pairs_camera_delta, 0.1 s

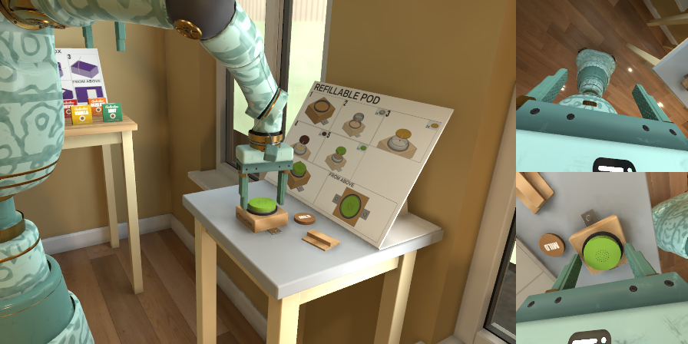R 10 61 873, -4 94 34, -94 8 -33, 72. L -404 -334 1071, -3 94 34, 86 20 -47, 110. Base. Camera 403, 3 -94 -34

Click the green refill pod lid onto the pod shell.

R: position x=+0 y=+1 z=+0 rotation rx=-0.1 ry=+0.0 rz=+0.1 grip=-1 | L: position x=+0 y=+0 z=+0 | base forward=+0 left=+0 turn_left=+0.0
